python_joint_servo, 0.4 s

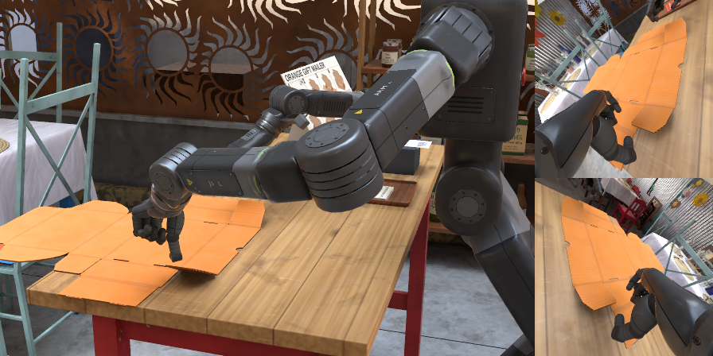R joints 35 37 -50 103 48 -56 3, 469 -99 66, 6 6 -100, 70 70 9, 32, tips 16 15 108, 16 80 109, 6 44 74, -10 41 66, -21 40 59. L joints 38 63 -54 94 88 -41 -31, 471 303 67, 6 -6 -100, -70 71 -9, 32, tips 16 -14 108, 16 -79 109, 6 -44 74, -10 -40 66, -21 -39 59. Torso joints 356. Base. Camera -70 1402 574, 29 -91 -29, -95 -31 0
right.servo_j([0.614, 0.643, -0.866, 1.793, 0.834, -0.975, 0.046])
right.gripper.move(0.032)
right.move_thumb(0.016, 0.015, 0.108)
right.move_index(0.016, 0.080, 0.109)
right.move_middle(0.006, 0.044, 0.074)
right.move_ring(-0.010, 0.041, 0.066)
right.move_little(-0.021, 0.040, 0.059)
left.servo_j([0.662, 1.104, -0.937, 1.636, 1.537, -0.712, -0.534])
left.gripper.move(0.032)
left.move_thumb(0.016, -0.014, 0.108)
left.move_index(0.016, -0.079, 0.109)
left.move_middle(0.006, -0.044, 0.074)
left.move_ring(-0.010, -0.040, 0.066)
left.move_little(-0.021, -0.039, 0.059)
torso.move(0.356)
base.move(0.000, 0.000, 0.000)

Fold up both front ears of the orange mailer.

right.servo_j([0.576, 0.606, -0.889, 1.710, 0.801, -0.898, 0.010])
right.move_thumb(0.016, 0.014, 0.108)
left.servo_j([0.619, 1.038, -0.953, 1.557, 1.524, -0.659, -0.590])
left.move_thumb(0.015, -0.015, 0.108)
left.move_ring(-0.010, -0.040, 0.065)
left.move_little(-0.021, -0.040, 0.059)
